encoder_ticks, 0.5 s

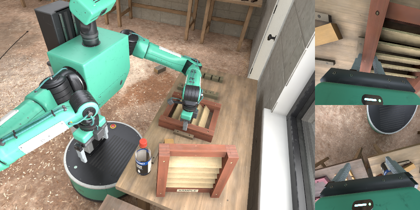R joints 102 84 -76 144 111 -104 62, 312 -340 204, 0 0 -100, 0 100 0, 110. L joints 67 25 -69 106 72 -106 80, 531 64 51, 1 0 -100, -10 99 0, 34. Torso joints 448. Base. Camera 717 -672 859, -32 67 -67, 89 46 4
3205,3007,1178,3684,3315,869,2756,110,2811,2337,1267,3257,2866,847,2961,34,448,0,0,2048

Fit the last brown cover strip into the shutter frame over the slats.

3205,3008,1179,3684,3316,869,2756,110,2827,2343,1248,3259,2879,861,2967,44,448,0,0,2048
